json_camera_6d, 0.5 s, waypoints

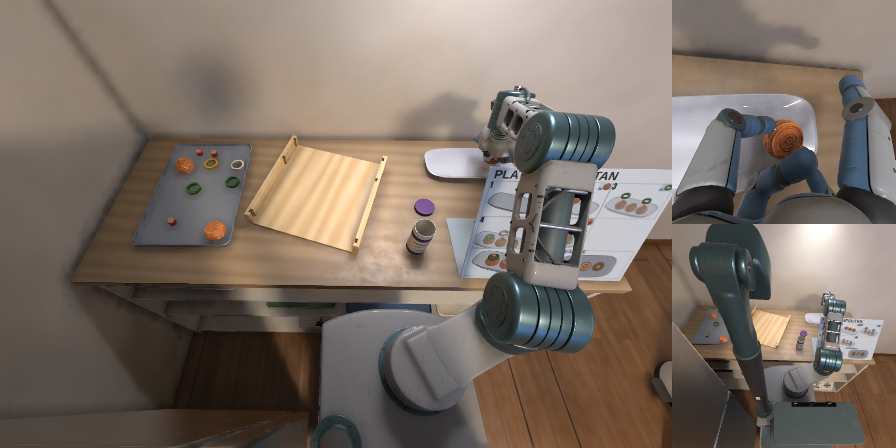R 517 -232 901, 37 16 91, 69 62 -39, 46, tips 0 -29 156, 100 0 155, 0 37 160, 24 0 99. Base. Head 0 58. Camera 699, 0 -54 -84
{"arm": {"position": [0.517, -0.232, 0.901], "rotation": [0.623, -0.773, -0.123, 0.688, 0.616, -0.385], "gripper": 0.046, "thumb": [0.000, -0.029, 0.156], "index": [0.100, 0.000, 0.155], "middle": [0.000, 0.037, 0.160], "ring": [0.024, 0.000, 0.099]}, "base": [0.000, 0.000, 0.000], "head": [-0.002, 1.004]}

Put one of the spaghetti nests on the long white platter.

{"arm": {"position": [0.516, -0.217, 0.925], "rotation": [0.623, -0.772, -0.125, 0.681, 0.614, -0.399], "gripper": 0.031, "thumb": [0.000, -0.017, 0.152], "index": [0.100, 0.000, 0.155], "middle": [0.000, 0.017, 0.153], "ring": [0.023, 0.000, 0.099]}, "base": [0.000, 0.000, 0.000], "head": [-0.001, 1.004]}
